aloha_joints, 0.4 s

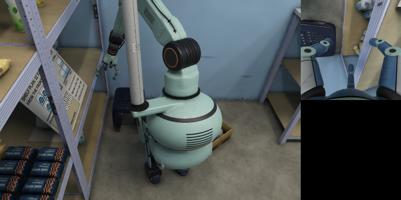R joints -21 44 100 40 19 -70, 459 268 490, 2 32 -95, 61 75 27, 100, tips 0 -58 146, 50 29 146, -50 29 147. Torso joints 22. Base. Camera -818 392 1393, 71 -23 -66, -29 -96 2
[-0.367, 0.772, 1.746, 0.699, 0.333, -1.216, 0.71, 0.000, -0.058, 0.146, 0.050, 0.029, 0.146, -0.050, 0.029, 0.147, 0.022, 0.000, 0.000, 0.000]

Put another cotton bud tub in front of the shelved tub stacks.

[-0.197, 0.857, 1.805, 0.774, 0.320, -1.273, 0.71, 0.000, -0.058, 0.146, 0.050, 0.029, 0.146, -0.051, 0.029, 0.146, 0.022, 0.000, 0.000, 0.000]
